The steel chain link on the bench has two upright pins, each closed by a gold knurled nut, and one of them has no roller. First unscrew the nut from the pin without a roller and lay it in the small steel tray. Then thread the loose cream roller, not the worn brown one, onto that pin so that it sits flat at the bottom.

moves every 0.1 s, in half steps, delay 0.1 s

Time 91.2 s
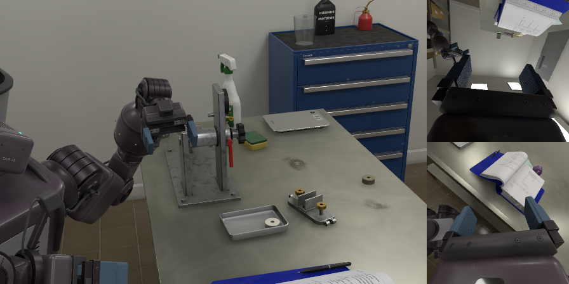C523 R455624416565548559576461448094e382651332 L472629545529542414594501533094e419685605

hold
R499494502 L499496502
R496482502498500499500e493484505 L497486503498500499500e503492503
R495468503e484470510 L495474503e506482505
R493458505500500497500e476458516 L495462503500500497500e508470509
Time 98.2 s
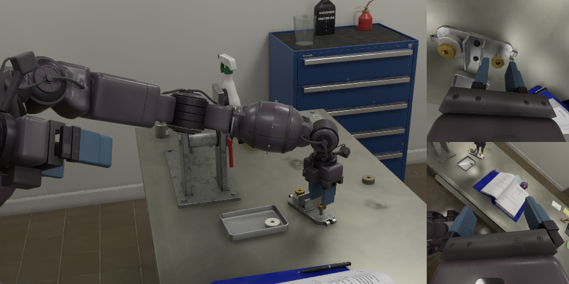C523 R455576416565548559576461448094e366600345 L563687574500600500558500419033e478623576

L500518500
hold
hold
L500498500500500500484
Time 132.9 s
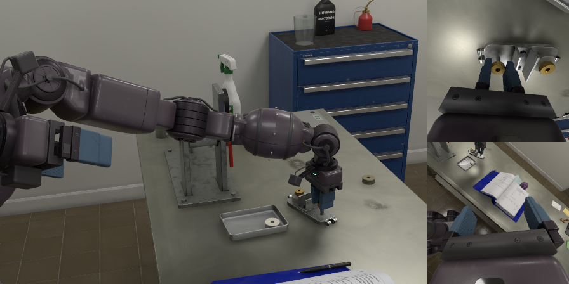C523 R455576416565548559576461448094e366600345 L563689574500600500439500579025e478627573

L500498500500388500500
L500498500500388500500
L500498500499388502500
L500498500500388500500e499510489
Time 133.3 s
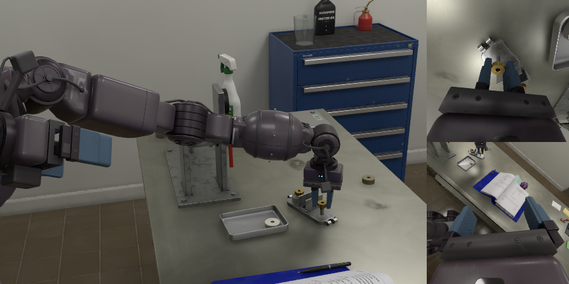C523 R455576416565548559576461448094e366600345 L563689574500600500400500498025e478628572

L500498500500390500500
L501498498500390500510
L501498498500388500506
L501498498500396500500
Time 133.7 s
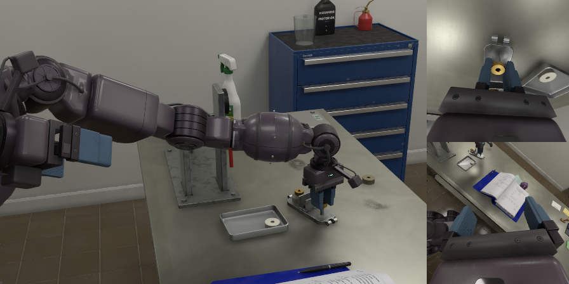C523 R455576416565548559576461448094e366600345 L563689574500600500426500433025e478630570

L500498500500434500500
hold
L500500500500496500500
hold
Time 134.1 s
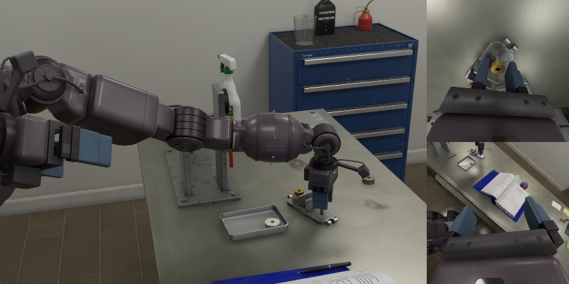C523 R455576416565548559576461448094e366600345 L563688574500600500458500409031e478630570

hold
hold
L500486500
L500476500500508500500
L500480500500546500500
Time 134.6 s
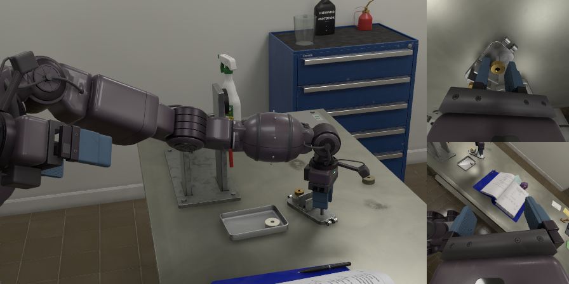C523 R455576416565548559576461448094e366600345 L564686574500600500456500410031e477629571

L497494500500588500500e499498507
L500500500500608500500
L500502500500610500500
L500500500500610500500
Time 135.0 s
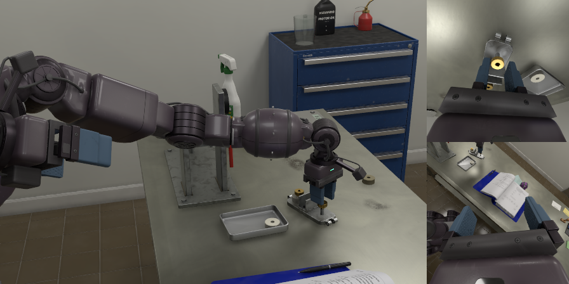C523 R455576416565548559576461448094e366600345 L563685574500600500412500452031e477628573

L500500500500612500500
L500500500500612500500
L500500500500612500500e502496504
L500500500500612500500
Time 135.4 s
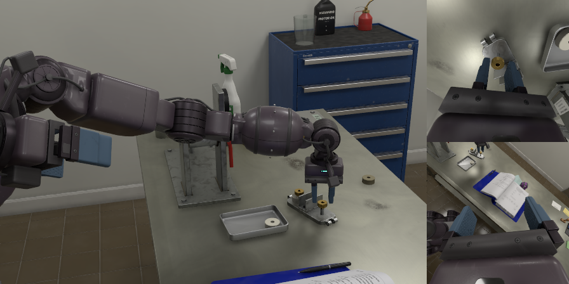C523 R455576416565548559576461448094e366600345 L563685574500600500405500532031e477626574

L500500500500612500500
L500500500498612499500
L500500500497610500500
L500500500500610500500e502496501
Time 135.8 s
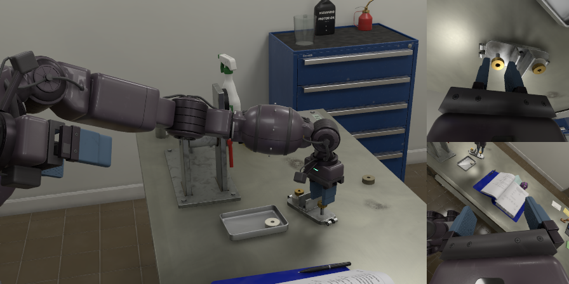C523 R455576416565548559576461448094e366600345 L563685574500600499470501595031e478624575

L500500500500612500500
L498500499500612500500
L500500500500612500500
L500500500500612500500
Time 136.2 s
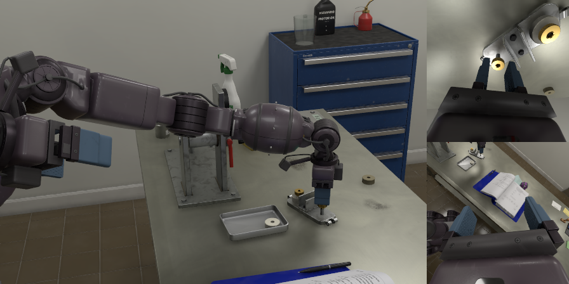C523 R455576416565548559576461448094e366600345 L563685574500600500541500591031e478623576

L500500500498612499500
L500500500498610499500e497502503
L500500500500610500500
L500500500500612500500
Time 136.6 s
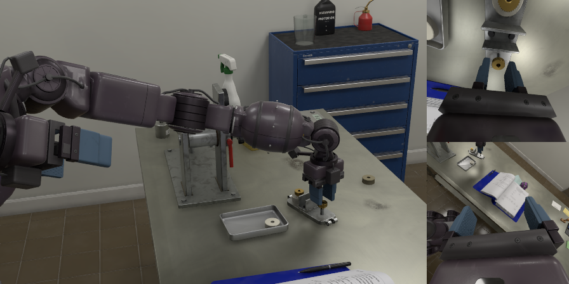C523 R455576416565548559576461448094e366600345 L563685574500600500595500532031e478622577

L500500500500612500500
L500500500500612500500
L500500500500612500500
L500500500498610499500
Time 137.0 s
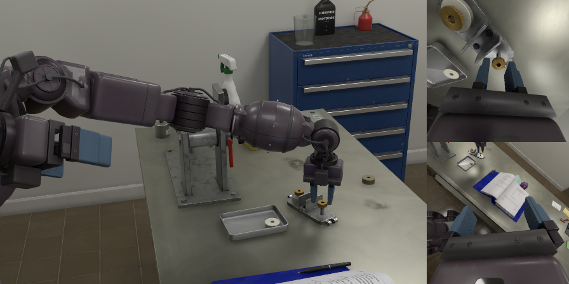C523 R455576416565548559576461448094e366600345 L563685574500600500588500452031e479620577

L500500500500604500500
L499500502500566500500
hold
L500500500
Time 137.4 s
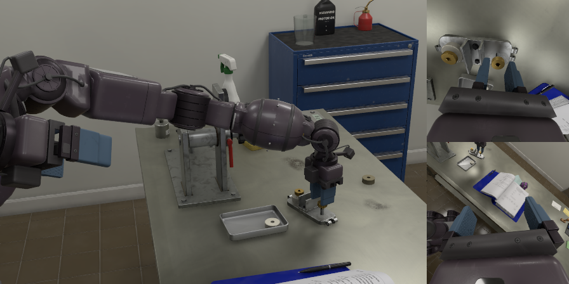C523 R455576416565548559576461448094e366600345 L563685574500600500545500411031e479619578

L500500500500500500500
L500500500
L500502500
L502514501
L500524500
